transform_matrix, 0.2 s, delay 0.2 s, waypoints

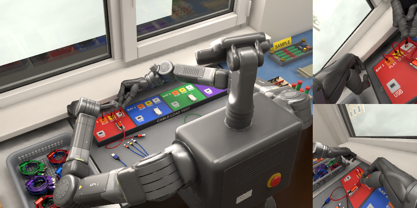R 603 42 96, -34 72 -61, 87 49 8, 0, tips 15 37 126, 17 51 125, 6 44 68, -10 41 60, -22 41 55. L 624 202 66, 18 6 -98, -98 15 -16, 5, tips 18 -32 106, 18 -62 108, 6 -44 74, -10 -40 66, -21 -39 60. Base. Camera -482 551 1160, 64 -39 -67, -52 -85 0
right matrix: -0.355 0.869 -0.343 0.603 0.501 0.487 0.716 0.042 0.789 0.082 -0.608 0.096; gripper: 0.000; thumb: 0.015 0.037 0.126; index: 0.017 0.051 0.125; middle: 0.006 0.044 0.068; ring: -0.010 0.041 0.060; little: -0.022 0.041 0.055
left matrix: -0.136 -0.975 0.175 0.624 -0.987 0.149 0.065 0.202 -0.089 -0.164 -0.982 0.066; gripper: 0.005; thumb: 0.018 -0.032 0.106; index: 0.018 -0.062 0.108; middle: 0.006 -0.044 0.074; ring: -0.010 -0.040 0.066; little: -0.021 -0.039 0.060
base: 0.000 0.000 0.000

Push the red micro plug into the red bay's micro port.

right matrix: -0.363 0.868 -0.338 0.603 0.497 0.487 0.718 0.042 0.788 0.092 -0.609 0.095; thumb: 0.016 0.049 0.123; index: 0.017 0.044 0.124; middle: 0.006 0.044 0.067; ring: -0.010 0.041 0.059; little: -0.021 0.041 0.055
left matrix: -0.136 -0.975 0.174 0.624 -0.987 0.149 0.065 0.202 -0.089 -0.163 -0.983 0.067; index: 0.018 -0.061 0.108; little: -0.021 -0.039 0.059
